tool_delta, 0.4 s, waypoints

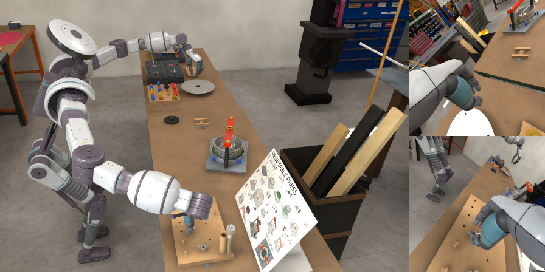R -35 1058 955, 0 100 0, -17 0 98, 28, tips 21 33 153, 30 82 155, 6 82 154. L -47 914 2261, 0 100 1, -89 0 45, 16, tips 21 -40 153, 30 -76 155, 6 -76 155. Base. Camera 1107, 1 54 84, 100 -3 0

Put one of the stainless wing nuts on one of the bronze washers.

R498498525501501500500t500501500i500500500m500499500 L500500500t500500500i500500500m500499499 B500500500
